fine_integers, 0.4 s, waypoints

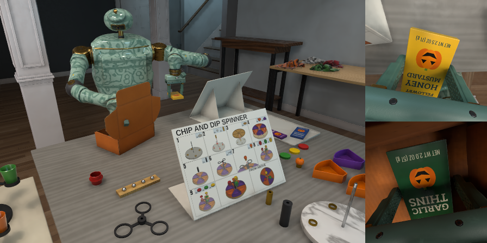R 593 -121 16, 0 1 -100, 56 -83 -1, 87. L 405 242 173, 0 -1 -100, 1 -100 1, 64. Base. Camera 1790 -224 617, -86 32 -39, 35 94 -1
59311,-12082,1648,-29951,-9214,-75,8685,40538,24192,17332,31362,80,56,6434,0,0,0

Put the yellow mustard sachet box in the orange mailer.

59250,-12094,5928,-29935,-9276,-75,8685,40839,20440,16618,31340,1174,46,5491,1,1,0
